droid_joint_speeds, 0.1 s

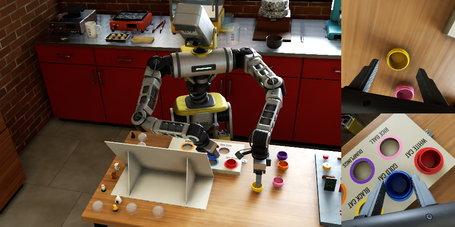R joints 58 22 -62 84 -90 92 -74, 412 -15 919, -34 40 -85, 76 65 0, 47. L joints 88 13 -108 46 -79 76 -73, 594 143 908, 0 0 -100, -97 26 0, 69. Torso joints 443. Base. Camera 1750 -257 2034, -83 4 -55, 9 99 -7

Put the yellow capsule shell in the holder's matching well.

[-0.14, 0.05, -0.06, -0.05, -0.08, -0.12, -0.15, 0.66, -0.02, -0.01, 0.00, -0.03, 0.00, -0.01, -0.01, 0.37, 0.000, 0.000, 0.000, 0.00]
